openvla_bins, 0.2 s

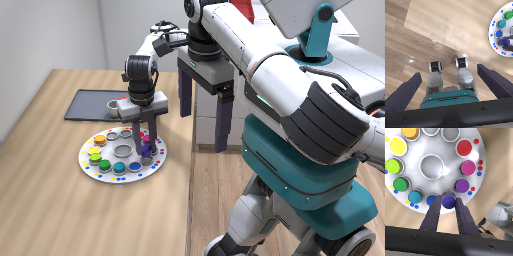R -134 58 1146, -1 81 59, 91 -24 35, 30. L 20 -1 824, -2 80 59, -50 -52 69, 128. Base. Camera 790, 2 -80 -59

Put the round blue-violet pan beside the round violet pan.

128 132 131 128 128 128 0 128 128 128 128 128 128 255 128 128 128
